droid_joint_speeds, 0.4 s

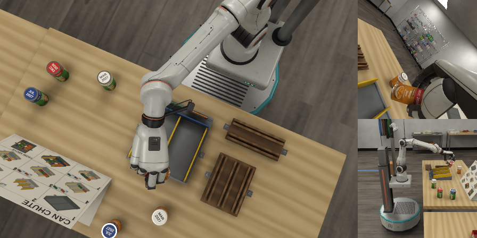R joints 22 3 98 40 47 -96, 698 -114 189, 40 -8 -91, 82 47 32, 46, tips 22 31 176, 34 98 178, 9 100 177, -14 60 80, -31 60 72. Torso joints 338. Base. Camera 669 -35 1220, -15 -6 -99, -40 92 1

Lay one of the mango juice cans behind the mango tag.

[0.21, -0.25, 0.22, 0.05, 0.45, 0.34, 0.77, 0.000, 0.000, 0.000, 0.000, 0.000, 0.000, 0.000, 0.000, 0.000, 0.000, 0.000, 0.000, 0.000, 0.000, 0.000, 0.000, 0.000, 0.000, 0.000]
